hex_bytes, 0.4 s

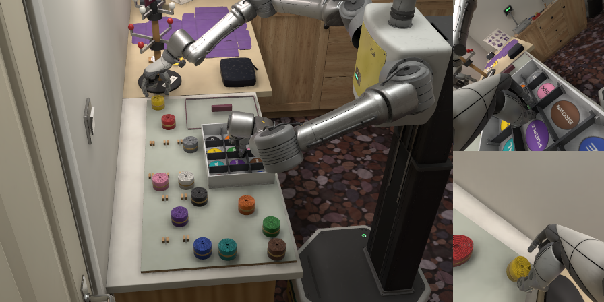R -266 1142 1800, 0 100 0, -99 0 -12, 40, tips 12 12 134, 16 89 135, 7 47 80, -11 43 71. L 54 1176 1482, -2 100 4, 4 4 -100, 0, tips 17 -43 134, 26 -58 135, 7 -57 135, -11 -47 60. Base. Camera 1217, 0 62 78, 100 0 0

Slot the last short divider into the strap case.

7FB7E8905800800800AF28078297FF8007AF8008008008008008008007F77F67E7800800800FE081987782680C7CC80D80A7BF81A800800800800800800
